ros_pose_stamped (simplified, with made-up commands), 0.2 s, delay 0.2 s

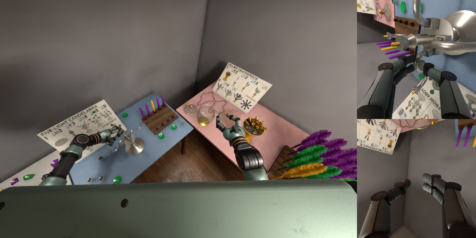R 451 -242 1176, 97 8 -25, -12 98 -17, 23, tips 0 -20 145, 12 20 147, -12 20 147. L 483 378 961, 58 -44 -69, -51 46 -72, 3, tips 0 11 144, 12 -9 146, -12 -9 146. Base. Camera 121 -1 1683, 54 -1 -84, -2 -100 0
right_pose: {position: {x: 0.4507, y: -0.2423, z: 1.1765}, orientation: {x: -0.100, y: 0.784, z: -0.029, w: 0.612}}
right_gripper: {position: 0.0233}
right_thumb: {thumb_x: 0.0000, thumb_y: -0.0205, thumb_z: 0.1451}
right_index: {index_x: 0.0115, index_y: 0.0198, index_z: 0.1468}
right_middle: {middle_x: -0.0115, middle_y: 0.0200, middle_z: 0.1466}
left_pose: {position: {x: 0.4826, y: 0.3775, z: 0.9605}, orientation: {x: -0.384, y: 0.835, z: -0.349, w: 0.185}}
left_gripper: {position: 0.0028}
left_thumb: {thumb_x: 0.0000, thumb_y: 0.0108, thumb_z: 0.1444}
left_index: {index_x: 0.0115, index_y: -0.0087, index_z: 0.1459}
left_middle: {middle_x: -0.0115, middle_y: -0.0095, middle_z: 0.1464}
base: {forward: 0.0000, left: 0.0000, turn_left: 0.000}

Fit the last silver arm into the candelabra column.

right_pose: {position: {x: 0.4508, y: -0.2422, z: 1.1764}, orientation: {x: -0.100, y: 0.784, z: -0.029, w: 0.612}}
right_gripper: {position: 0.0239}
right_thumb: {thumb_x: 0.0000, thumb_y: -0.0212, thumb_z: 0.1450}
right_middle: {middle_x: -0.0115, middle_y: 0.0199, middle_z: 0.1465}
left_pose: {position: {x: 0.4820, y: 0.3775, z: 0.9592}, orientation: {x: -0.384, y: 0.835, z: -0.348, w: 0.185}}
left_gripper: {position: 0.0114}
left_thumb: {thumb_x: 0.0000, thumb_y: 0.0155, thumb_z: 0.1445}
left_index: {index_x: 0.0115, index_y: -0.0137, index_z: 0.1463}
left_middle: {middle_x: -0.0115, middle_y: -0.0144, middle_z: 0.1469}
base: {forward: -0.0001, left: -0.0001, turn_left: 0.001}
